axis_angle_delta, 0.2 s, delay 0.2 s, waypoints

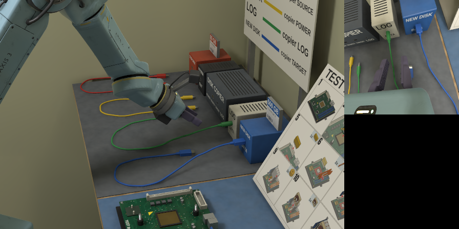R 520 -348 85, 44 -63 -64, -82 -58 0, 29. Camera -570 -725 723, 82 33 -47, 36 -93 -1

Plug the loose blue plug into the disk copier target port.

position: -3.0 2.7 -0.8; rotation: -0.08 0.14 0.99 1.0
